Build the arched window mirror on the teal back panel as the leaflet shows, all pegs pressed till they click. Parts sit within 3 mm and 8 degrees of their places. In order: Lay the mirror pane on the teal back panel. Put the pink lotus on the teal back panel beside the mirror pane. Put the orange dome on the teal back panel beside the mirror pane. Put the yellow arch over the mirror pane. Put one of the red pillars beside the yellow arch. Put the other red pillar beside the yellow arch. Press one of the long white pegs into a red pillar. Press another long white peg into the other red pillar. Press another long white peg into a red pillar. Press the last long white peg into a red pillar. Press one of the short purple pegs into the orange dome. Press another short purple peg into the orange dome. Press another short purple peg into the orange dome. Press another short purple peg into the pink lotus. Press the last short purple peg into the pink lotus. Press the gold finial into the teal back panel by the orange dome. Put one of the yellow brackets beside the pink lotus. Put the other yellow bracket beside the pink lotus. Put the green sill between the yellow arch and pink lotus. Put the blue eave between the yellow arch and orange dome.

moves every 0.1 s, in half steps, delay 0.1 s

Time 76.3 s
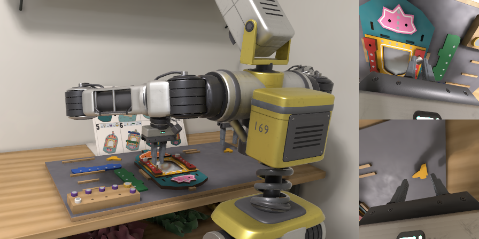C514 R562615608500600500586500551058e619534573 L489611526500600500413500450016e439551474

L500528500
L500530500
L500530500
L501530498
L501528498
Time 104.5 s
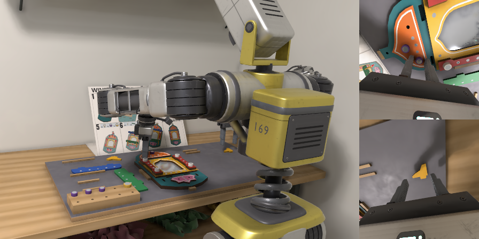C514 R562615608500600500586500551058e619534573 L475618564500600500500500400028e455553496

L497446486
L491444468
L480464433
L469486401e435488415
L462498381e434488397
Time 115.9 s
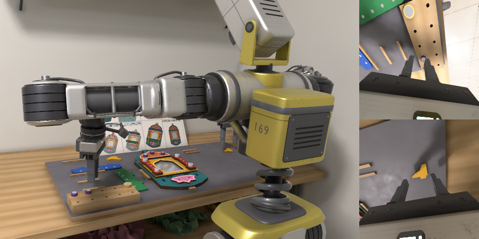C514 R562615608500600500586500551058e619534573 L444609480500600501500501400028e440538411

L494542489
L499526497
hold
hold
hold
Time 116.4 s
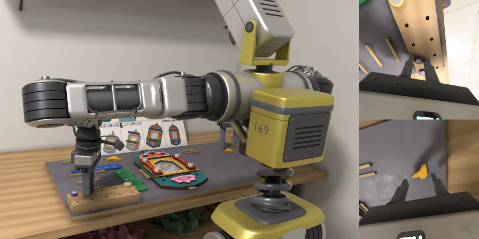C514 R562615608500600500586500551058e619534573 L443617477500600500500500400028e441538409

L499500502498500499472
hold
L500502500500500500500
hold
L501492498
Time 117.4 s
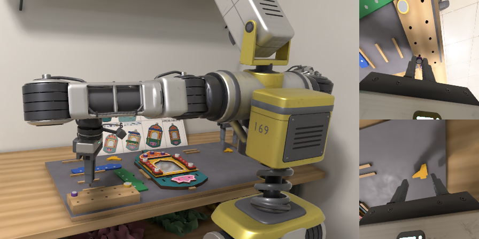C514 R562615608500600500586500551058e619534573 L444607479500600500500500400016e442537408

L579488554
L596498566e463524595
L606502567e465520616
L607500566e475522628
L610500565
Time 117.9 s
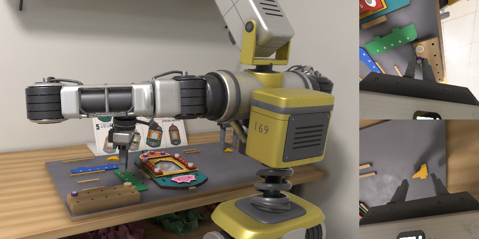C514 R562615608500600500586500551058e619534573 L471604496500600499500499400016e433543435

L610502563
L610502563
L613500562
L603504553
L587514542
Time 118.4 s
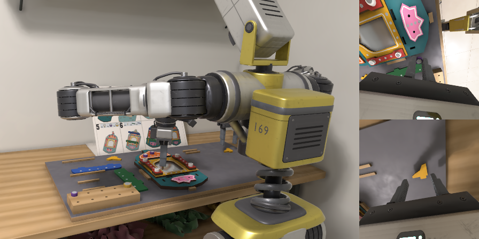C514 R562615608500600500586500551058e619534573 L500605512500600499500499400016e439550473

L561528530e537520563
L533540516e521520528
L511542505e508518506
L502530501
L500514500
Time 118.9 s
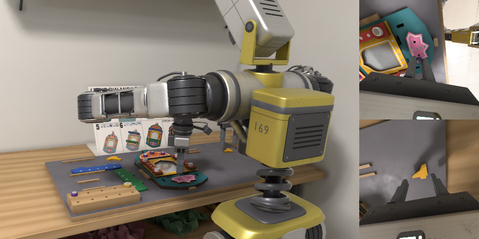C514 R562615608500600500586500551058e619534573 L508614516500600500500500400016e445555482

hold
hold
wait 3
L500508500
L500516500
L500520500
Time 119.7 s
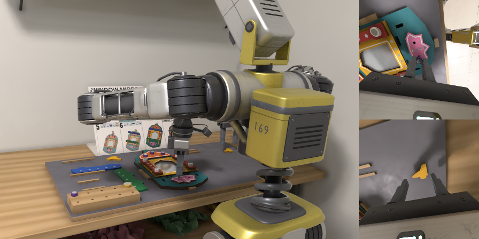C514 R562615608500600500586500551058e619534573 L508615516500600500500500400016e445557482

L501520498
L501524498
L501528498
L500528500
L498528499
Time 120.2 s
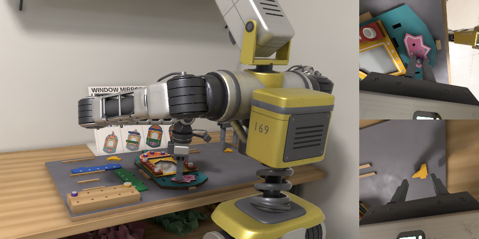C514 R562615608500600500586500551058e619534573 L508619516500600500500500400017e446559481

hold
hold
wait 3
L498514499
L498504499500500500512
L499502497
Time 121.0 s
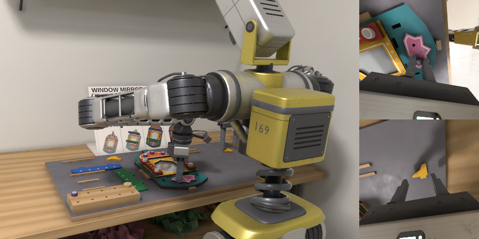C514 R562615608500600500586500551058e619534573 L508620516500600500500500400016e445559481

hold
hold
L500498500
L500482500
L498462499
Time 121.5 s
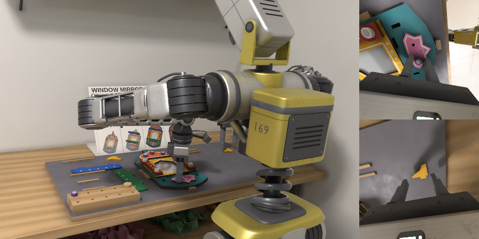C514 R562615608500600500586500551058e619534573 L508619516500600500500500400028e445559481

L486450492
L468448483500502500500
L436464465500506500500
L408486449500510500500e451466393
L391498440498512499500e452466364
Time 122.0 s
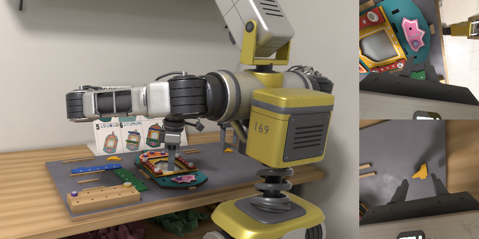C514 R562615608500600500586500551058e619534573 L498608511500600500497500400028e440552473

L386500436498512499500e466466350
L387500434499512502500
L387500434499512502500
L385500433499510502500
L385500433498510499500
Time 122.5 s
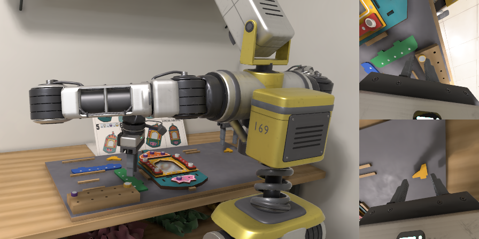C514 R562615608500600500586500551058e619534573 L465608491500600500485500401028e434542427

L386500431498512499500
L387502432499512502500
L400506439499512502500
L415512450499510502500
L444528468500506500500
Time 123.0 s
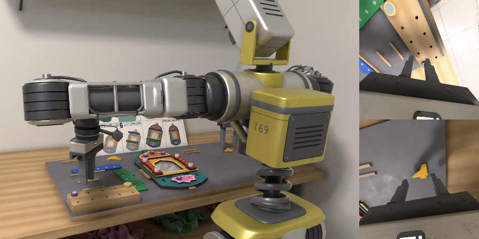C514 R562615608500600500586500551058e619534573 L440609476500600500476500403028e442536407

L473544482
L490540494499502502500
L498524499
hold
hold
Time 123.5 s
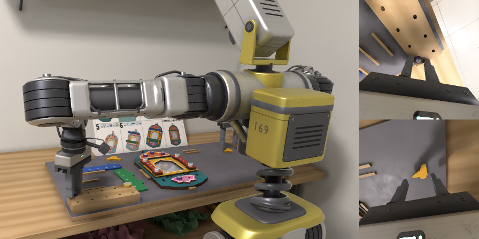C514 R562615608500600500586500551058e619534573 L434617472500600500474499403028e443536406

hold
L500500500500500500472
hold
hold
hold
L500492500
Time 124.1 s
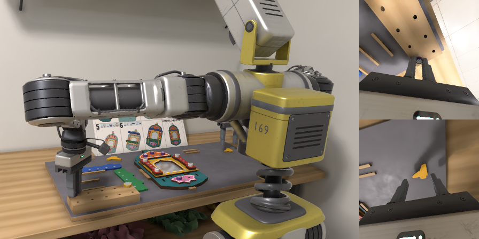C514 R562615608500600500586500551058e619534573 L434617472500600500474499403016e443536406

L500474500
L505454504
L513442510
L535450521
L563470541
